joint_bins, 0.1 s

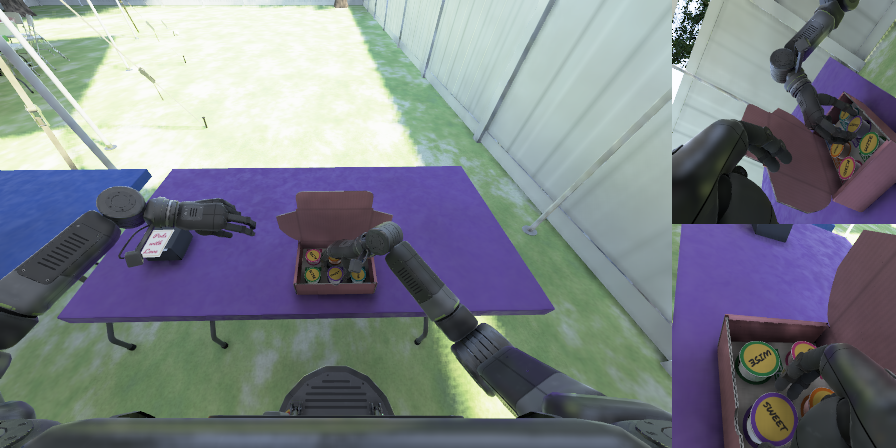R joints 25 14 -36 94 47 -73 -15, 415 2 834, -17 11 -98, 56 83 0, 50, tips 16 15 124, 24 80 126, 6 80 126, -10 42 57, -22 41 51. L joints 27 62 -27 99 121 -62 -89, 435 252 1001, 35 -38 -86, 8 92 -37, 60, tips 15 -9 125, 24 -84 125, 6 -84 125, -10 -40 66, -21 -39 59. Torso joints 363. Base. Head 0 49. Camera 72 2 1452, 66 0 -75, 0 -100 0

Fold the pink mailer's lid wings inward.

130 131 132 136 132 123 128 161 128 128 128 128 128 128 128 128 128 128 128 130 128 128 129 128 128 128 128 128 128 128 158 128 128 128 128 128 128 128 128 128 128 128 128 128 128 128 128 128 128 128 128 128
